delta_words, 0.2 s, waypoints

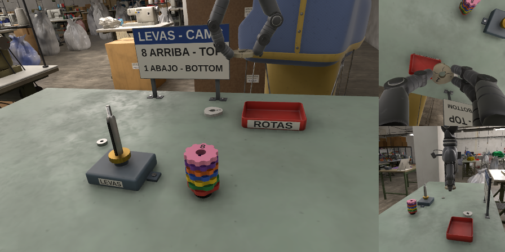R 105 114 571, -1 100 0, -100 -1 8, 42, tips 0 -32 176, 15 30 178, -15 34 178. Camera 315, -4 46 89, 100 8 0

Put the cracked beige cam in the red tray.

R right 40 down 10 away 27 cw 4 close 15t500512497i500491498m500490498
